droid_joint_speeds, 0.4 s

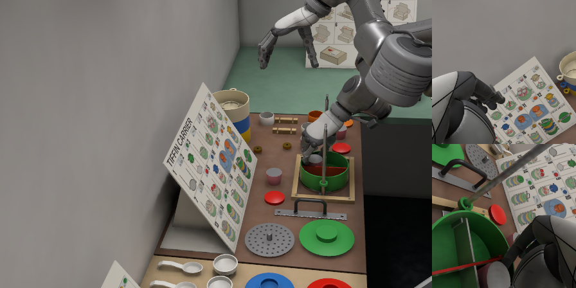R joints 61 40 -82 120 22 -73 54, 590 -23 55, 23 -21 -95, 73 68 3, 26, tips 13 19 134, 17 74 135, 7 48 72, -11 45 64. L joints 99 51 -69 112 74 -90 83, 650 63 396, 0 0 -100, -100 0 0, 104, tips 9 10 133, 25 -112 135, 6 -113 135, -11 -113 131. Torso joints 698. Base. Camera 539 1319 950, 21 -82 -53, -98 -20 -7

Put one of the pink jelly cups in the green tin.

[-0.03, -0.01, -0.01, -0.03, -0.03, 0.02, 0.00, 0.90, 0.000, -0.004, 0.001, -0.001, 0.005, 0.002, 0.000, 0.000, 0.000, 0.000, 0.000, 0.000, 0.00, 0.00, 0.00, 0.00, 0.00, 0.00, 0.00, 0.00, 0.000, 0.000, 0.000, 0.000, 0.000, 0.000, 0.000, 0.000, 0.000, 0.000, 0.000, 0.000, -0.001, 0.000, 0.000, 0.000]
